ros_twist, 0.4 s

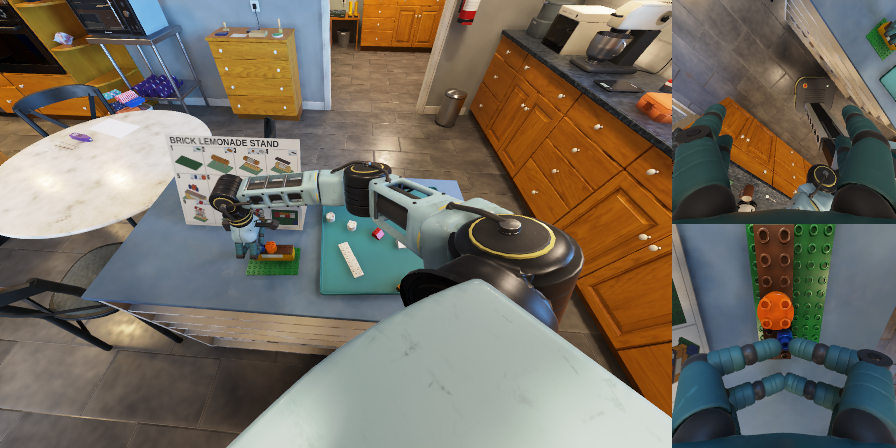R 533 -101 70, 0 2 -100, -75 66 2, 5, tips 19 -10 109, 19 12 110, -19 6 107, -19 -6 107. L 355 355 564, 0 0 -100, 0 -100 0, 112, tips 19 66 131, 19 -66 131, -19 -66 131, -19 66 131. Base. Head -41 52. Camera 110 -48 647, 46 -40 -79, -66 -75 0

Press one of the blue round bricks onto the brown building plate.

right_twist: {linear: {x: 0.000, y: -0.001, z: -0.001}, angular: {x: 0.00, y: 0.00, z: 0.00}}
right_gripper: {position: 0.000}
right_thumb: {thumb_x: 0.000, thumb_y: -0.001, thumb_z: 0.002}
right_index: {index_x: 0.000, index_y: 0.000, index_z: 0.000}
right_middle: {middle_x: 0.000, middle_y: 0.000, middle_z: 0.000}
right_ring: {ring_x: 0.000, ring_y: 0.000, ring_z: 0.000}
left_twist: {linear: {x: 0.000, y: 0.000, z: 0.000}, angular: {x: 0.00, y: 0.00, z: 0.00}}
left_gripper: {position: 0.112}
left_thumb: {thumb_x: 0.000, thumb_y: 0.000, thumb_z: 0.000}
left_index: {index_x: 0.000, index_y: 0.000, index_z: 0.000}
left_middle: {middle_x: 0.000, middle_y: 0.000, middle_z: 0.000}
left_ring: {ring_x: 0.000, ring_y: 0.000, ring_z: 0.000}
cmd_vel: {linear: {x: 0.000, y: 0.000}, angular: {z: 0.000}}
head: {pan: 0.00, tilt: 0.00}
